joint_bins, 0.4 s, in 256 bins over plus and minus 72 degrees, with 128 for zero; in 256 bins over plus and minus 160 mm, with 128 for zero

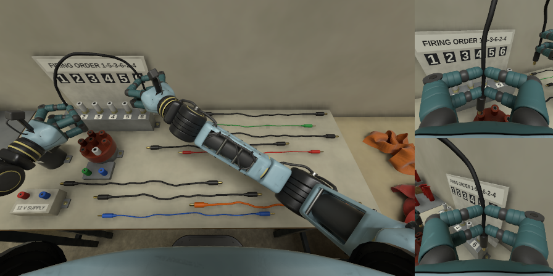R joints 35 1 -59 96 -11 -36 131, 535 194 225, 74 67 -10, 67 -74 0, 1, tips 19 -8 109, 19 8 109, -19 9 109, -19 -8 109. L joints 84 110 -118 125 75 22 86, 465 373 193, 95 -31 -10, -31 -95 0, 1, tips 19 8 110, 19 -9 110, -19 -7 109, -19 7 109. Torso joints 735. Base. Head 0 57. Camera 122 3 572, 55 0 -84, 0 -100 0

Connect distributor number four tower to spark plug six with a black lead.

134 121 128 106 131 152 128 0 128 128 128 128 128 128 128 128 128 128 128 128 112 118 140 106 87 157 170 0 128 128 128 128 128 128 128 128 128 128 128 128 128 128 128 128 128 128
